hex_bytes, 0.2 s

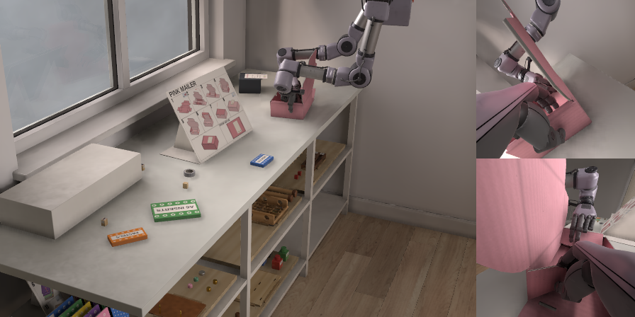R 321 985 2916, 48 84 -25, -25 -14 -96, 0, tips 4 46 121, 21 49 122, 5 58 127, -11 48 119, -29 53 109. L 251 964 2734, 6 97 22, -27 22 -94, 41, tips 15 -31 123, 24 -86 125, 5 -87 126, -11 -41 62, -27 -39 57. Base. Camera 1793, 0 41 91, 100 -1 0

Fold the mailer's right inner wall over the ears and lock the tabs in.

7FE8037F6800800800FFF78171288B80E8D689C8008568248008008008008008007F87DF80284F800808BCB800800800800800800800800800800800800800800800800800800
